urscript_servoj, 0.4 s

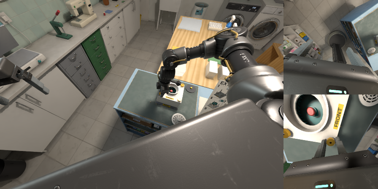R joints 83 42 -111 111 -68 -14 83, 441 -291 119, 0 0 -100, -96 27 0, 32. L joints -47 137 72 127 -81 32 172, 411 280 453, 0 0 -100, 0 -100 0, 110. Torso joints 937. Base. Head -20 58. Camera 115 -23 738, 50 -18 -85, -34 -94 0
servoj([1.4504, 0.7330, -1.9362, 1.9370, -1.1853, -0.2367, 1.4502]) # right
rq_move(180) # right
servoj([-0.8145, 2.3953, 1.2611, 2.2227, -1.4170, 0.5649, 3.0046]) # left
rq_move(0) # left
set_torso([0.937])
set_base([0.000, 0.000, 0.0000])
set_head([-0.3474, 1.0122])

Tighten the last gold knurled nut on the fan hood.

servoj([1.5039, 0.7144, -2.0285, 1.9451, -1.1208, -0.2264, 0.4389]) # right
servoj([-0.8152, 2.3954, 1.2610, 2.2235, -1.4164, 0.5640, 3.0055]) # left
set_base([0.000, 0.000, 0.0003])
set_head([-0.3450, 1.0119])
